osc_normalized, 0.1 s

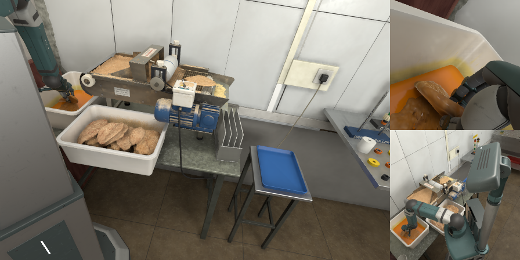R 553 -336 815, 12 -13 -98, 83 -54 17, 11, tips 16 36 122, 20 64 124, 4 60 124. Base. Camera -606 -54 1465, 51 -61 -60, -70 -71 12

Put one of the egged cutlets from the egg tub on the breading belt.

[0.003, 0.002, 0.093, 0.008, 0.018, -0.004, 1.00, 0.000, 0.000, 0.000, 0.000, 0.000, 0.000, 0.000, 0.000, 0.000, 0.000, 0.000, 0.000]
